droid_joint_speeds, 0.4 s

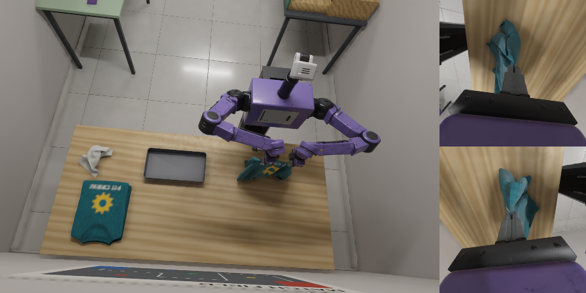R joints 124 32 75 121 -34 -95 20, 362 -52 1121, 0 0 -100, -100 -1 0, 4. L joints 111 44 87 126 -35 -110 28, 360 99 1121, -1 0 -100, 100 2 -1, 2. Torso joints 823. Base. Camera 851 -409 2479, -38 7 -92, -5 99 10

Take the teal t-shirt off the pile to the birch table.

[-0.29, -0.09, -0.13, -0.26, -0.34, 0.14, -0.21, 1.00, -0.30, -0.08, -0.09, -0.27, -0.40, 0.14, -0.27, 0.95, 0.001, 0.000, 0.000, 0.000]
